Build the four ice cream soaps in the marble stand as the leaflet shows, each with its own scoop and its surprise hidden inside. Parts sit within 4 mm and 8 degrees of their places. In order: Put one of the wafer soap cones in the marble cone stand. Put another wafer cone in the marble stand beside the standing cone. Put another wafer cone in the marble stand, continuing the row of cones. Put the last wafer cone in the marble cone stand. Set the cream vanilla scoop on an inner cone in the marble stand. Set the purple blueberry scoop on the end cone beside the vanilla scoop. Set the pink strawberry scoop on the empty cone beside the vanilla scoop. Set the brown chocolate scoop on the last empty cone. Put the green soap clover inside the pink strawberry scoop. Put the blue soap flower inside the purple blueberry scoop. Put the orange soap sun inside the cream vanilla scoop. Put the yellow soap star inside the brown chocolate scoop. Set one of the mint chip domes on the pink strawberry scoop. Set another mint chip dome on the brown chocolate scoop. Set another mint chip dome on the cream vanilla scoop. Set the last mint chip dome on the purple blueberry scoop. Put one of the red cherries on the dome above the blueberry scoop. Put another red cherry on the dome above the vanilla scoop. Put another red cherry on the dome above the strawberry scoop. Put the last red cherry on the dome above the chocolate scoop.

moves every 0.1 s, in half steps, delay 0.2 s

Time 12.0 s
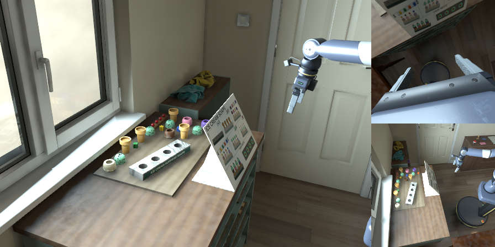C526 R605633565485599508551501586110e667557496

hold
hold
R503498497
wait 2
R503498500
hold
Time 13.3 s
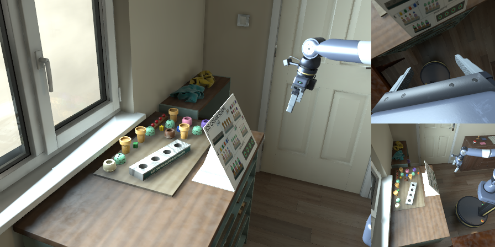C526 R604632567485599508551500586110e666557498

B535476521
B540474523
B545471526
B549469528
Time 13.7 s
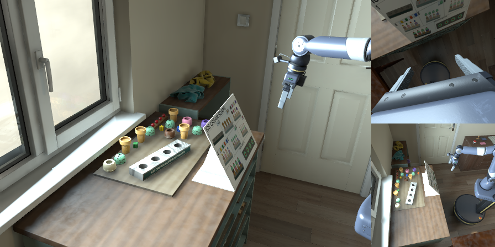C526 R597633577485599508546500589110e663557512

B553466531
B556464533
B557463533
B558463533
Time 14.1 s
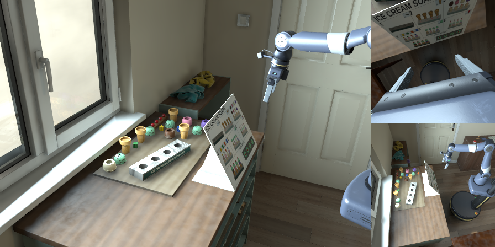C526 R583632593484599506538500593110e655557534

B559462535
B559462535
B559462534
B558463533
